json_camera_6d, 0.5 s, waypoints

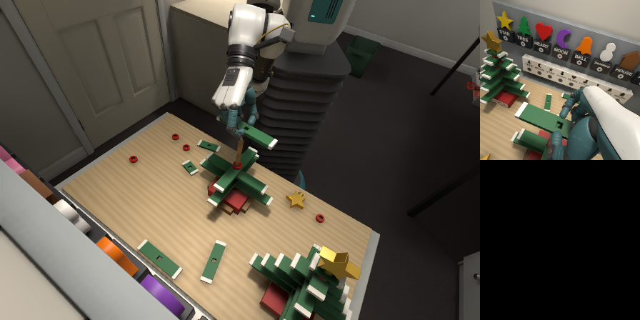R 14 -65 536, 24 78 57, -55 60 -58, 13, tips 18 27 107, 18 65 108, 7 45 63, -10 43 56, -22 42 51. Base. Camera 637, 11 -63 -77
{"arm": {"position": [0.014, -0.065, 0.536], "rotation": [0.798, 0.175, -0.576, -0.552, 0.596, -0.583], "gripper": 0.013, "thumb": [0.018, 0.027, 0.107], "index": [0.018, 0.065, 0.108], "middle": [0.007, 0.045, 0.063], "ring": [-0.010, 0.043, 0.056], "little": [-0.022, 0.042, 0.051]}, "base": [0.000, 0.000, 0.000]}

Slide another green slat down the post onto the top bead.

{"arm": {"position": [0.004, -0.047, 0.552], "rotation": [0.799, 0.193, -0.570, -0.548, 0.623, -0.558], "gripper": 0.000, "thumb": [0.018, 0.039, 0.102], "index": [0.020, 0.052, 0.103], "middle": [0.007, 0.044, 0.063], "ring": [-0.010, 0.043, 0.056], "little": [-0.022, 0.042, 0.051]}, "base": [0.000, 0.000, 0.000]}
